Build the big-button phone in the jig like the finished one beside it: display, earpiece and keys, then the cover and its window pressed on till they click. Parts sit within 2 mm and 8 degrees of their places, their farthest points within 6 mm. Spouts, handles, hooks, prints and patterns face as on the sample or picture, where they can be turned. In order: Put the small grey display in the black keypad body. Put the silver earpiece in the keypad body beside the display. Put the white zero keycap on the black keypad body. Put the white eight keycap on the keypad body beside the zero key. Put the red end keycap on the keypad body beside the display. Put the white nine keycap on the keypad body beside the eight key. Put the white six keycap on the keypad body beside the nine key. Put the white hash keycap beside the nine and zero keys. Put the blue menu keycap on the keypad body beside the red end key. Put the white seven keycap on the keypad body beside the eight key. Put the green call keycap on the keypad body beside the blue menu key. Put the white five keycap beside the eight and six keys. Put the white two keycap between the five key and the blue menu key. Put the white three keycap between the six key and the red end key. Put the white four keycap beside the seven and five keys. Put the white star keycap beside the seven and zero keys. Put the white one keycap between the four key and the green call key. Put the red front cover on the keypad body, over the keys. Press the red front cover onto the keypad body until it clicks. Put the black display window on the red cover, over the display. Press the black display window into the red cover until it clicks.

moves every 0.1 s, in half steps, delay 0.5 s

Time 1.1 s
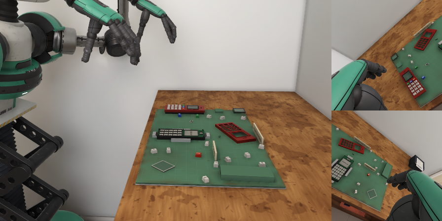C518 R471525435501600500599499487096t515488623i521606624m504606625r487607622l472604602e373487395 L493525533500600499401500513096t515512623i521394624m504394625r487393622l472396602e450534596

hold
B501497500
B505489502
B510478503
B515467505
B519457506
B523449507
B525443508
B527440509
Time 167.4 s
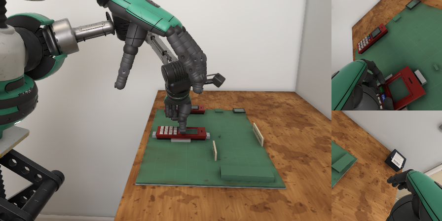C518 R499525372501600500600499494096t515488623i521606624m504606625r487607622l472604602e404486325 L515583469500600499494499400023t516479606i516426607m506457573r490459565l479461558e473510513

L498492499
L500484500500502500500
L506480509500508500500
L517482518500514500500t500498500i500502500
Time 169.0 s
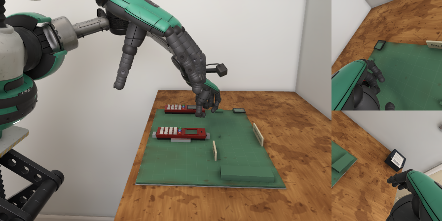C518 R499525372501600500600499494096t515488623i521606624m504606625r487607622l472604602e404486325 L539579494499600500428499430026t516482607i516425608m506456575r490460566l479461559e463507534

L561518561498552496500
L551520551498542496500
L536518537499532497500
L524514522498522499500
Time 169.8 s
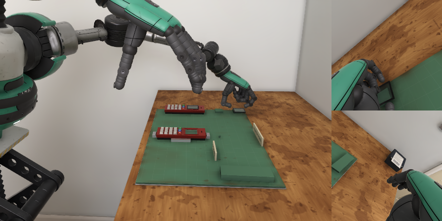C518 R499525372501600500600499494096t515488623i521606624m504606625r487607622l472604602e404486325 L566583522500600500400500505026t516482607i516425608m506456575r490460566l479461559e461520541

L498500503
L497502505
L496504507501500498500
L496506507
L498506503
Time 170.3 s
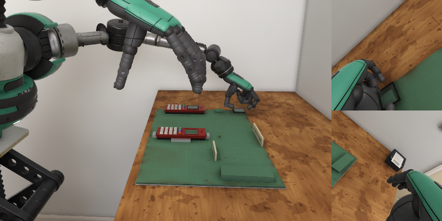C518 R499525372501600500600499494096t515488623i521606624m504606625r487607622l472604602e404486325 L568584523501600499400501510026t516482607i516425608m506456575r490460566l479461559e462522540

L499506502
L500504500
L500502500
hold
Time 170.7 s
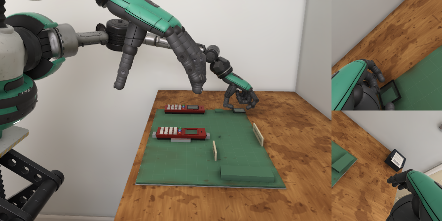C518 R499525372501600500600499494096t515488623i521606624m504606625r487607622l472604602e404486325 L567585525501600500400501510026t516482607i516425608m506456575r490460566l479461559e461522541

L500500500t501497500i500503500
Lt501495500i501505500
Li501505500
Lt500500499i500505500
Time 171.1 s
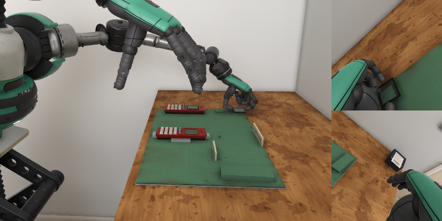C518 R499525372501600500600499494096t515488623i521606624m504606625r487607622l472604602e404486325 L567587525501600500401501510026t516482607i516425608m506456575r490460566l479461559e461523541

Lt500501499i500501499
Lt500499499i500503499m500500498r500500499l500500499
Lt500497499m500500497r500500497l500500497
Lt500495499i500504499m500500497l501500497
Li501505499m500500497r500500497
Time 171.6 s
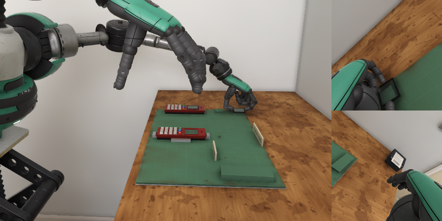C518 R499525372501600500600499494096t515488623i521606624m504606625r487607622l472604602e404486325 L567587525501600500400501510022t516479607i517429608m506456575r490460566l479461559e461523541

Lm500500497r500500497l501499498
Lm500500497l500500498
Lm500500497r499500497l500500498
L500496500
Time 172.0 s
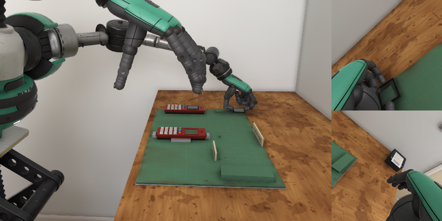C518 R499525372501600500600499494096t515488623i521606624m504606625r487607622l472604602e404486325 L567587525501600500400501510021t517479607i517429608m506456572r491460563l479461557e461523541

L498488499m500500497r500499498l500499498
L493480493
L485476483e489476510
L472480469500498500500m500499499r499499499l500499499
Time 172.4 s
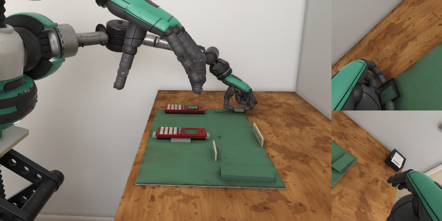C518 R499525372501600500600499494096t515488623i521606624m504606625r487607622l472604602e404486325 L567586525501600500400501510021t516479607i517429608m506456568r490460560l479461554e461523541

L463482458
L452492444
L446494436
L435498427500498500500
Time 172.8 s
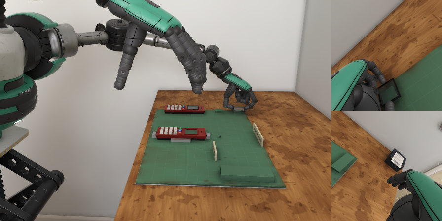C518 R499526372501600500600499494096t515488623i521606624m504606625r487607622l472604602e404486325 L566584524501600500401501510021t516479607i517429608m506456566r490459558l479460553e460520543

L429498421e481484516
L427500417e488484509
L426500414500498500500e493486503
L426498414e499486497
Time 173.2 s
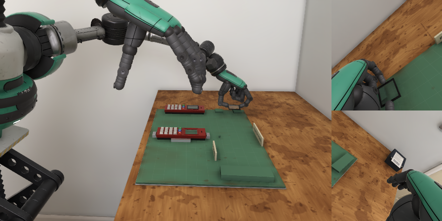C518 R499526372501600500600499494096t515488623i521606624m504606625r487607622l472604602e404486325 L557581512502600500400502509022t516479607i517429608m506455565r490458557l478459552e455516547

L428500415e505486492
L434500421
L440500430500498500500
L449502442
